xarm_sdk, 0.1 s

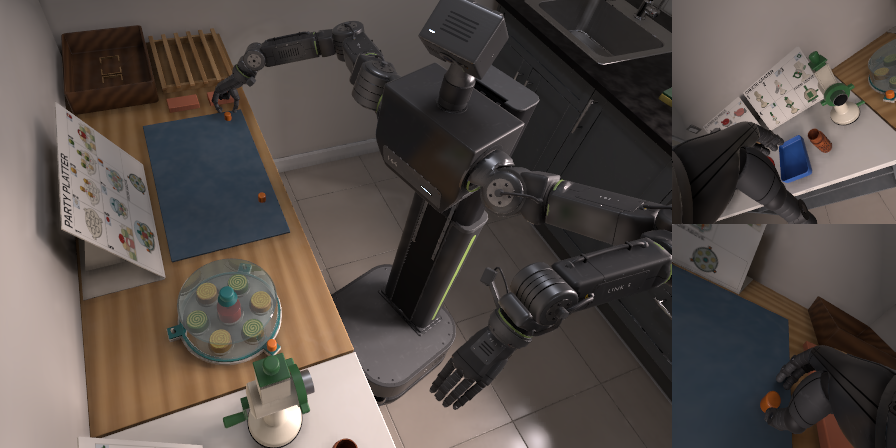R 236 -689 47, 11 14 -98, 79 -61 0, 32, tips 13 17 104, 20 62 105, 5 61 106, -8 34 55, -18 32 50. L 417 400 312, 0 0 -100, -100 0 0, 81, tips 13 10 103, 18 -89 104, 3 -90 105, -11 -90 102, -24 -88 86. Base. Camera 805 475 1062, -43 -45 -78, -78 62 8
right.set_servo_cartesian([235.8, -689.5, 47.5, 179.9, -10.1, 52.3])
right.set_gripper_position(335)
right.move_thumb(12.5, 17.2, 104.3)
right.move_index(20.3, 61.9, 105.3)
right.move_middle(5.1, 61.0, 105.7)
right.move_ring(-8.4, 34.0, 55.1)
right.move_little(-17.8, 32.5, 49.6)
left.set_servo_cartesian([416.6, 400.1, 311.9, 179.9, 0.0, -90.0])
left.set_gripper_position(850)
left.move_thumb(12.6, 10.4, 103.3)
left.move_index(17.8, -89.0, 104.3)
left.move_middle(3.3, -89.5, 105.2)
left.move_ring(-10.6, -90.1, 102.1)
left.move_little(-23.7, -87.9, 85.7)
base.move(0.0, 0.0, 0.0)

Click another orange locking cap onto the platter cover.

right.set_servo_cartesian([235.6, -689.1, 30.9, 179.9, -10.1, 52.3])
right.set_gripper_position(238)
right.move_thumb(12.5, 22.2, 104.3)
right.move_index(20.3, 56.9, 105.3)
right.move_middle(5.1, 55.1, 104.7)
right.move_ring(-8.5, 34.1, 54.7)
right.move_little(-17.6, 32.5, 49.7)
left.set_servo_cartesian([416.6, 400.0, 311.9, 179.9, 0.0, -90.0])
